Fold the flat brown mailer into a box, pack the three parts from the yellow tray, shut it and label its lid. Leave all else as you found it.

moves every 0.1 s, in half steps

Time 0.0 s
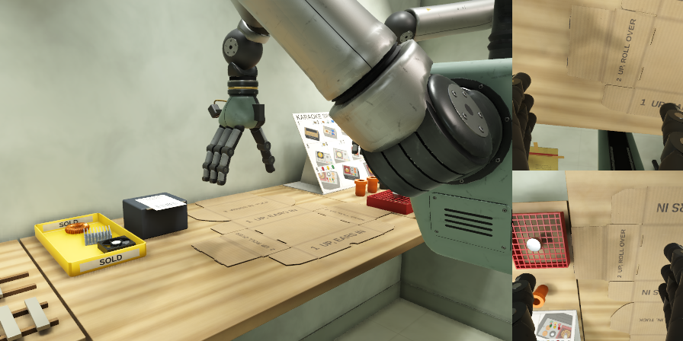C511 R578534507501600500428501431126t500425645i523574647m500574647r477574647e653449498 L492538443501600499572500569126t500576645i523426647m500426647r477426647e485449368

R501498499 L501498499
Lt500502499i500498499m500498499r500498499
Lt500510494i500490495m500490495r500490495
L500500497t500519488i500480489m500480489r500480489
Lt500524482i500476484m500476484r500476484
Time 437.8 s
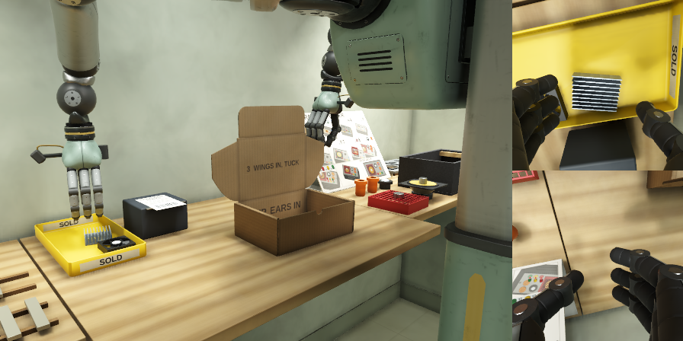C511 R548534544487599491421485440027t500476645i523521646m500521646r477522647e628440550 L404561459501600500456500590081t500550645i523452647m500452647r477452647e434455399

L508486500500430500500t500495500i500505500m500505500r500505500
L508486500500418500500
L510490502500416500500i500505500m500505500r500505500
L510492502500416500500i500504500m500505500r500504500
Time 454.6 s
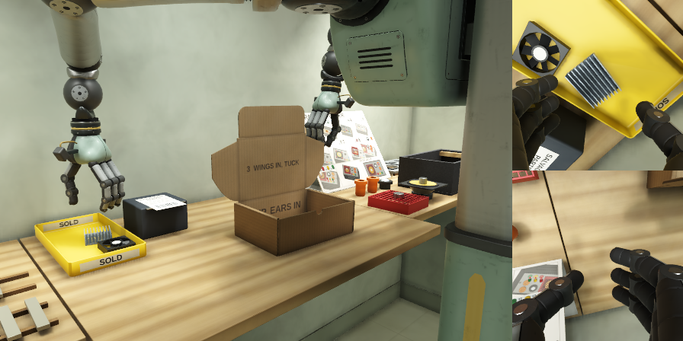C511 R548534544487599491421485440027t500476645i523521646m500521646r477522647e628439550 L407558460500600500406500535080t500550645i523452647m500452647r477452647e434459397

L493500495500584500500e501482513
L490502495500582500500e501486516
L490508495499584501500e499492517
L492514494499578501500
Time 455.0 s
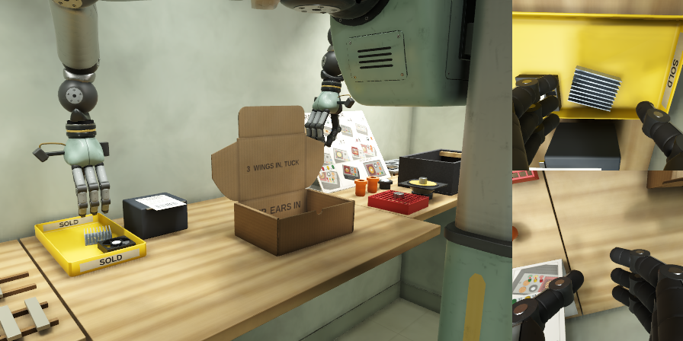C511 R548534544487599491421485440027t500476645i523521646m500521646r477522647e628439550 L404560459500600500445500583080t500550645i523452647m500452647r477452647e434456398

L494508497501548501500
L499500499501516501500
hold
L503498497500500500500
hold
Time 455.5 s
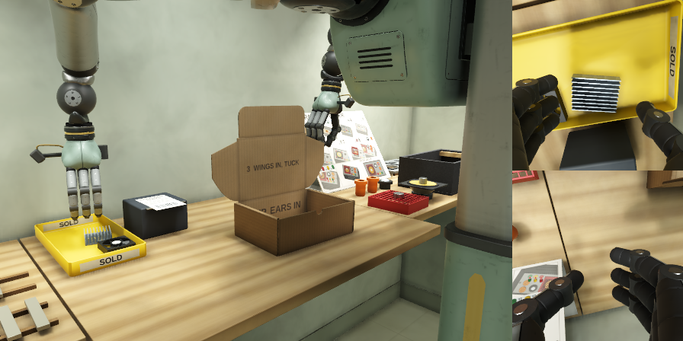C511 R548534544487599491421485440027t500476645i523521646m500521646r477522647e628439550 L404561459500600500457500590080t500550645i523452647m500452647r477452647e434456399

L501498499500494500500t500497500i500502500m500502500r500501500
L506492500500464500500t500498500i500501500m500501500r500500499
L508486500500432500500t500492500i500503500m500503500r500503500
L508486500500418500500t500499500i500501500m500501500r500501500
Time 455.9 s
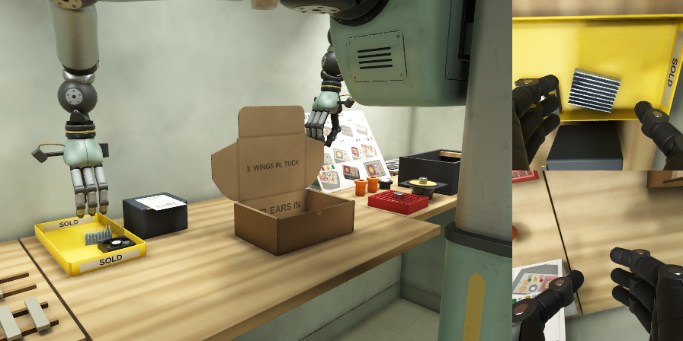C511 R548534544487599491421485440027t500476645i523521646m500521646r477522647e628439550 L404560459500600500435500576077t500547645i523453647m500453647r477453646e434457398

L508490500501414499500t500499500i500502500m500502500r500502500
L508494500501416499500t500492499i500506500m500506500r500506500
L510496499500416500500t500501500i500501500m500501500r500501500
L511498501500414500500t500493500i500504500m500504500r500505500e498506507
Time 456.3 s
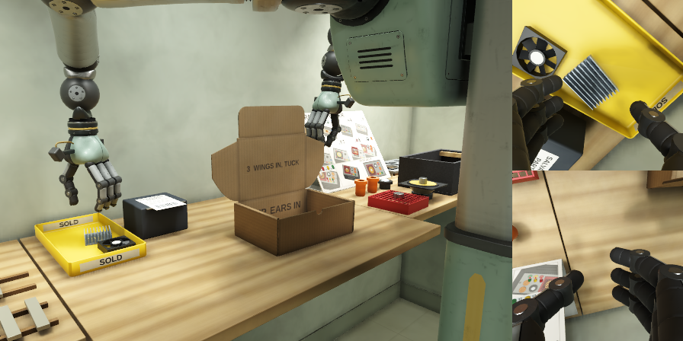C511 R548534544487599491421485440027t500476645i523521646m500521646r477522647e628439550 L406558460500600500403500523068t500543645i523457647m500457647r477456647e434459396

L513504502500414500500t500504500i500498500m500498500r500499500
L513510505501414499500
L513514502501420499500
L507508499500448500500
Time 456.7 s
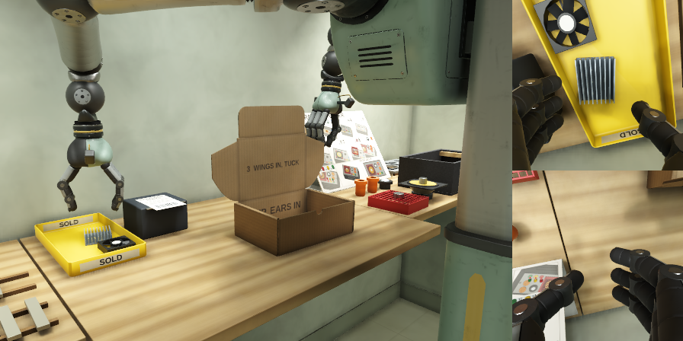C511 R548534544487599491421485440027t500476645i523521646m500521646r477522647e628439550 L408560460500600500408500461072t500545645i523456647m500456647r477456647e434462396

Lr500499500
hold
hold
L499492499500536500500t500503500i500497500m500497500r500497500
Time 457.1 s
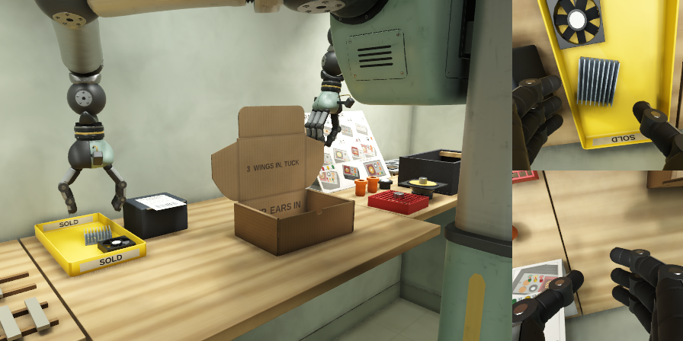C511 R548534544487599491421485440027t500476645i523521646m500521646r477522647e628439550 L408561460500600500411500454073t500546645i523455647m500455647r477456647e434463396

L497488497500570500500t500504500i500496500m500496500r500496500
L496486496500584500500
L496488496500586500500
L494492497500584500500e499484511
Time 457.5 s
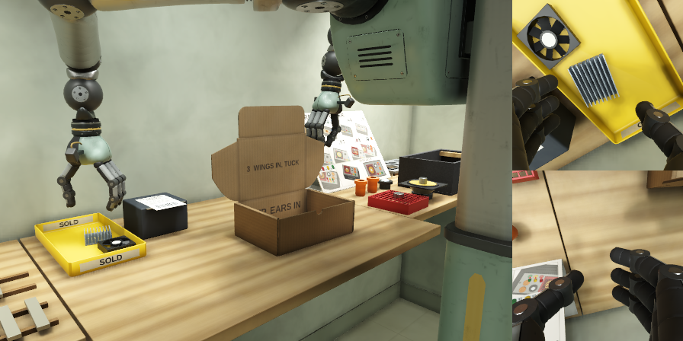C511 R548534544487599491421485440027t500476645i523521646m500521646r477522647e628439550 L407558460500600500400500510080t500550645i523452647m500452647r477452647e434460396

L494496497499584501500e499482514
L493498495500584503500
L493502495501584501500
L493510493500582500500
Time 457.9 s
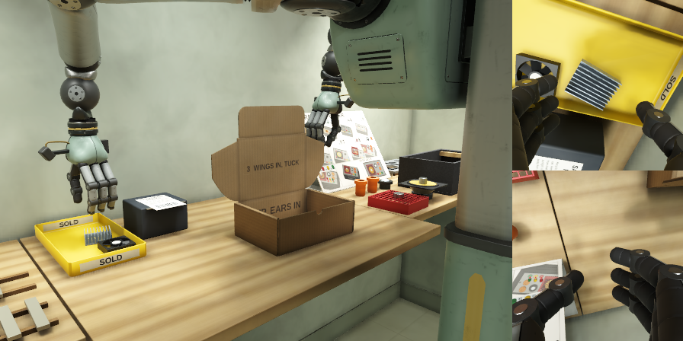C511 R548534544487599491421484440027t500476645i523521646m500521646r477522647e628440550 L405559459500600500425500566080t500550645i523452647m500452647r477452647e434457397

L492514494500578500500
L494508497500550500500
hold
hold
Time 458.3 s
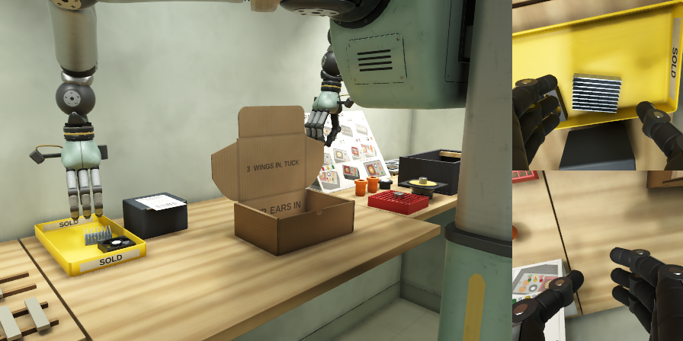C511 R548534544487599491421485440027t500476645i523521646m500521646r477522647e628440550 L404561459501600500455500589081t500550645i523452647m500452647r477452647e434457398

hold
L506492500500466500500t500495500i500503500m500504500r500504500
L508486500500430500500t500494500i500505500m500505500r500505500
L510486502500418500500t500495500m500505500r500505500e501506501
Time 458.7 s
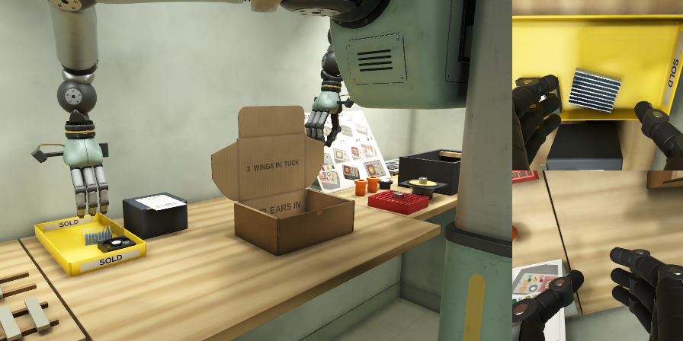C511 R548534544487599491421485440027t500476645i523521646m500521646r477522647e628440550 L405559459500600500434500575075t500547645i523454647m500454647r477454647e434457397

L510490502500418500500i500501500m500501500r500501500e498506504
L510494502500418500500t500488499i500506500m500506500r500506500e501508504
L510496502500416500500t500501500i500502500m500501500r500501500e501510504
L511498503501416499500t500496500i500503500m500503500r500503500
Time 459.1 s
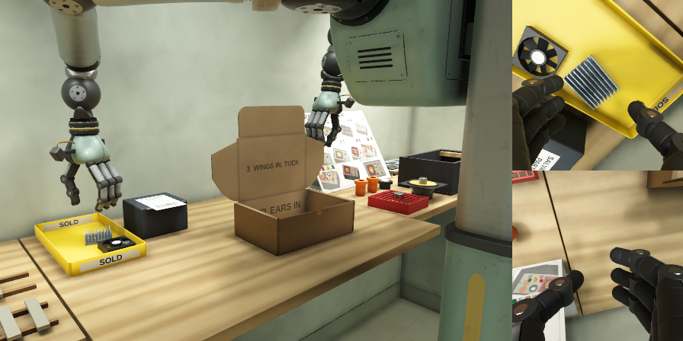C511 R548534544487599491421485440027t500476645i523521646m500521646r477522647e628439550 L406558460500600500403500523064t500540645i523458647m500459647r477459647e434459397

L511504503500418500500t500504500i500499500m500499500r500499500
L513510502500418500500
L513514505500422500500e501512513
L508510500500452500500e501502510
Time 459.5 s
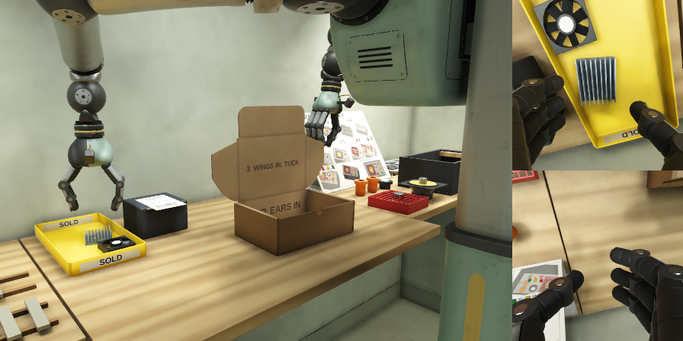C511 R548534544487599491421485440027t500476645i523521646m500521646r477522647e628439550 L408560461500600500405500470067t500543645i523458647m500458647r477458647e434462397

L504500502
hold
hold
L499492496500534500500t500502500i500499500m500498500r500498500
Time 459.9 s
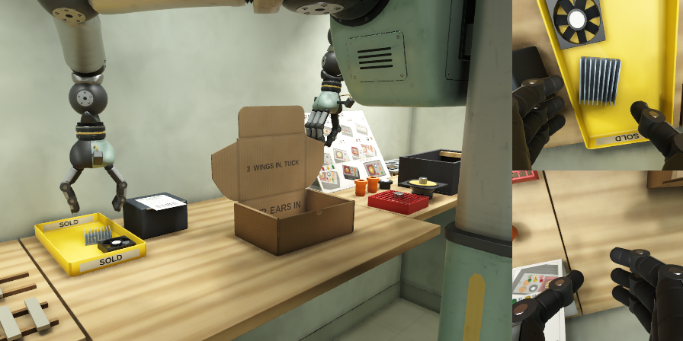C511 R548534544487599491421485440027t500476645i523521646m500521646r477522647e628439550 L409561461500600500410500457068t500544645i523458647m500458647r477458647e434461397

L496486496500570500500t500505500i500495500m500495500r500495500
L493486495500584500500t500506500i500494500m500494500r500494500
L494488497500584500500
L494492497500582500500
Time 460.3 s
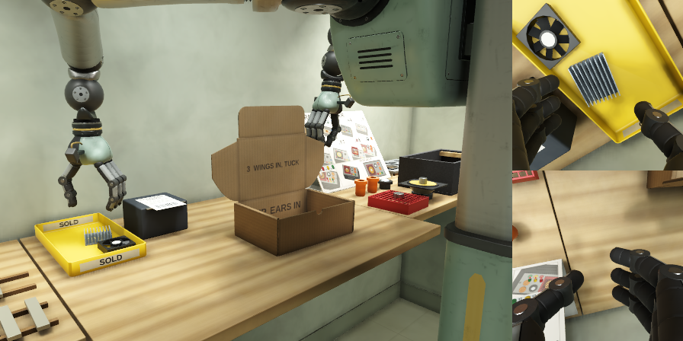C511 R548534544487599491421485440027t500476645i523521646m500521646r477522647e628439550 L407559460500600500401500512078t500548645i523453647m500453647r477453647e434459397

L493494495500584500500
L493500495499584501500e499484514
L490504495500584503500e501486513
L490508495501586501500e499488511
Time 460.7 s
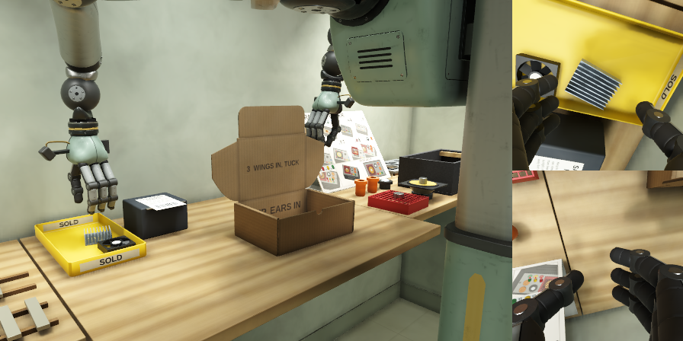C511 R548534544487599491421485440027t500476645i523521646m500521646r477522647e628439550 L406559460500600500421500562080t500549645i523452647m500452647r477452647e434456398

L492512494500578500500e502498514
L496510496500550500500e501498513
L500504497e500502506
hold
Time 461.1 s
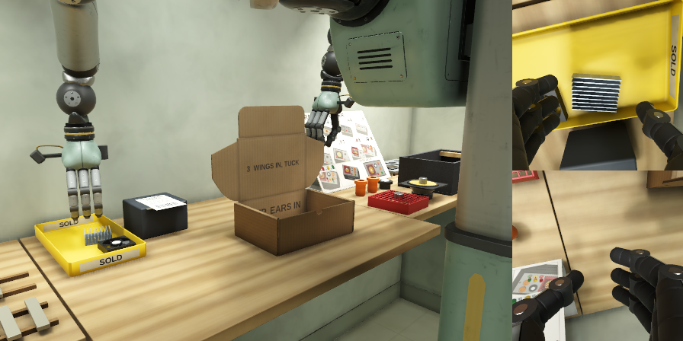C511 R548534544487599491421485440027t500476645i523521646m500521646r477522647e628439550 L404561459500600500457500590080t500550645i523452647m500452647r477452647e434455399

hold
L506490500500464500500t500497500i500502500m500502500r500502500
L508486500500430500500t500493500i500505500m500505500r500505500
L510488502500418500500t500494500
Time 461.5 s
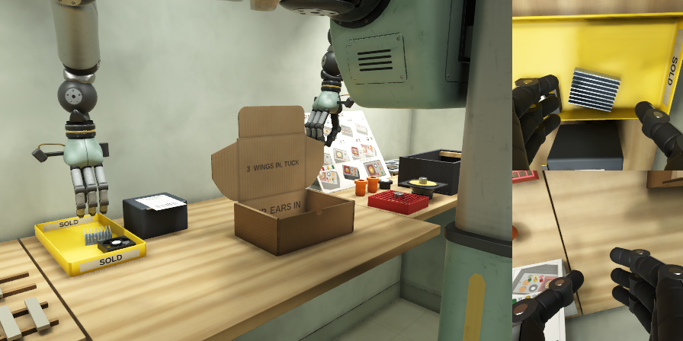C511 R548534544487599491421484440027t500476645i523521646m500521646r477522647e628440550 L404560459500600500442500581078t500549645i523453647m500453647r477453647e434456398

L510490502500416500500i500505500m500505500r500505500
L510492502500416500500i500504500m500504500r500504500
L510494502501416499500t500497500i500502500m500502500r500502500
L510500502501416499500t500489500i500505500m500505500r500505500
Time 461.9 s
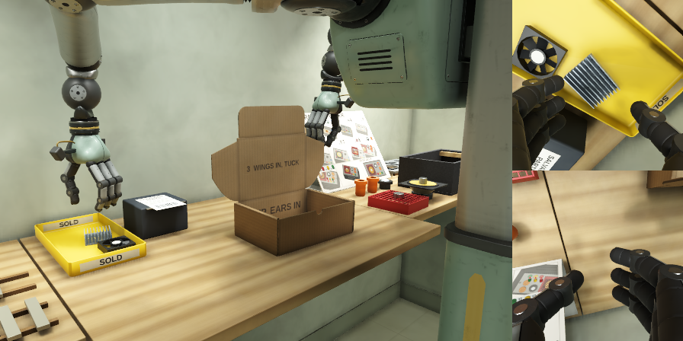C511 R548534544487599491421485440027t500476645i523521646m500521646r477522647e628440550 L406558460500600500405500532068t500544645i523458647m500458647r477458647e434458397

L511504503500416500500t500499500i500501500m500501500r500501500e502508509
L514510503500416500500t500501500
L513514505500422500500
L508512500500450500500
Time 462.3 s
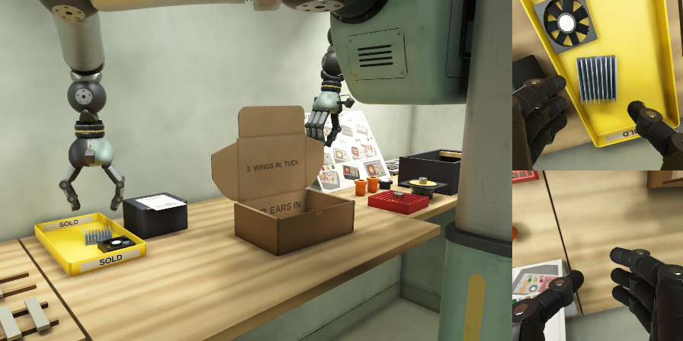C511 R548534544487599491421485440027t500476645i523521646m500521646r477522647e628439550 L409560461500600500407500464064t500541645i523460647m500460647r477460647e434461397

hold
hold
hold
L499490496500534500500t500503500i500497500m500497500r500496500
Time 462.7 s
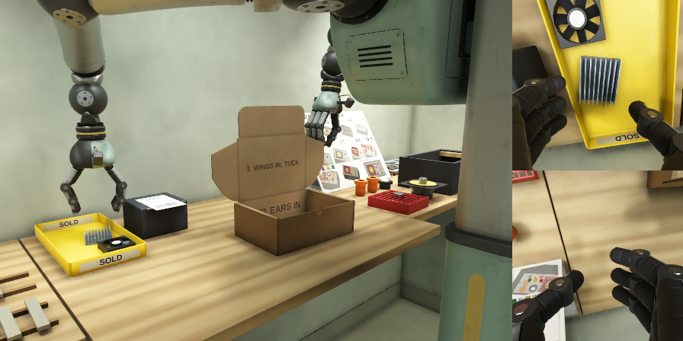C511 R548534544487599491421485440027t500476645i523521646m500521646r477522647e628439550 L409561461500600500410500457064t500542645i523460647m500460647r477460647e434462397

L496486496500568500500t500507500i500493500m500493500r500493500
L493486495500584500500t500508500i500492500m500492500r500492500
L493490495500584500500
L493492495500584500500
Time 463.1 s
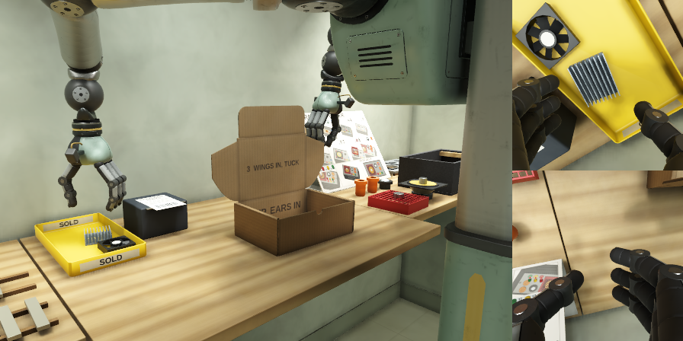C511 R548534544487599491421485440027t500476645i523521646m500521646r477522647e628439550 L407559460500600500401500512078t500548645i523453647m500453647r477453647e434459397

L496494496499584501500e499484511
L493498495499584501500
L492502494500584500500
L492510494500584500500
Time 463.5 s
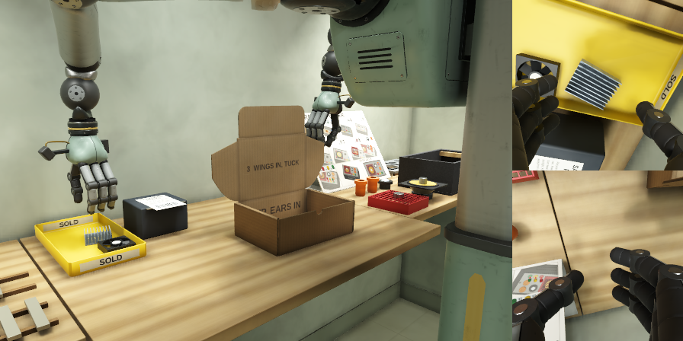C511 R548534544487599491421484440027t500476645i523521646m500521646r477522647e628439550 L405559460500600500426500567080t500550645i523452647m500452647r477452647e434456398

L492514494501578501500
L494508497501550501500
hold
L501498499
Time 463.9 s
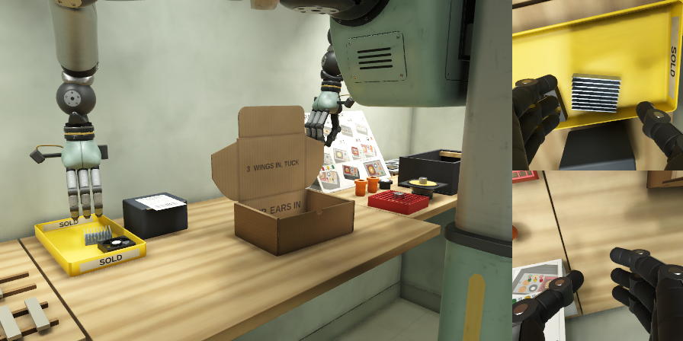C511 R548534544487599491421485440027t500476645i523521646m500521646r477522647e628439550 L404561459500600500456500590080t500550645i523452647m500452647r477452647e434456398

hold
hold
hold
L506492500500466500500t500497500i500503500m500503500r500503500e500498506
L508486500500430500500t500493500e500498503
